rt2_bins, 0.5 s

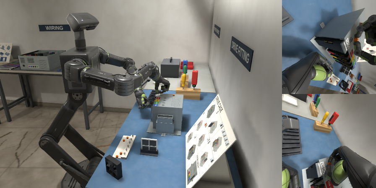R 522 -16 161, -1 1 -100, 82 58 0, 1, tips 18 35 106, 19 57 108, 7 44 64, -10 42 58, -22 42 52. L 408 -63 111, -1 -100 4, -53 4 85, 0, tips 15 -44 124, 21 -54 125, 4 -50 125, -13 -51 121, -28 -53 109. Base. Camera 457 -1319 676, -5 93 -37, 100 4 -3

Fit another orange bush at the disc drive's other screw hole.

0 128 126 128 128 128 128 254 128 127 129 128 127 127 128 128 128 128 129 127 128 128 128 128 128 128 128 128 128 255 128 128 128 128 128 128 128 128 128 128 128 128 128 128 128 128 128 128
